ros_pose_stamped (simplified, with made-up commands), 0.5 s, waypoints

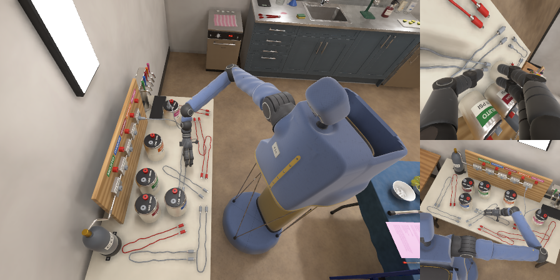R 522 -352 149, 16 69 -71, -11 73 68, 28, tips 0 -26 177, 15 25 178, -15 24 178. Base. Camera 657 349 1460, -21 -53 -82, -95 29 6
pose: {position: {x: 0.5217, y: -0.3522, z: 0.1485}, orientation: {x: -0.023, y: 0.924, z: 0.369, w: 0.093}}
gripper: {position: 0.0275}
thumb: {thumb_x: 0.0000, thumb_y: -0.0256, thumb_z: 0.1767}
index: {index_x: 0.0152, index_y: 0.0245, index_z: 0.1783}
middle: {middle_x: -0.0152, middle_y: 0.0243, middle_z: 0.1780}
base: {forward: 0.0000, left: 0.0000, turn_left: 0.000}

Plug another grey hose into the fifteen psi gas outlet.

pose: {position: {x: 0.5574, y: -0.2821, z: 0.1215}, orientation: {x: -0.271, y: 0.933, z: 0.233, w: 0.045}}
thumb: {thumb_x: 0.0000, thumb_y: -0.0262, thumb_z: 0.1762}
middle: {middle_x: -0.0152, middle_y: 0.0243, middle_z: 0.1779}
base: {forward: 0.0001, left: 0.0001, turn_left: 0.000}
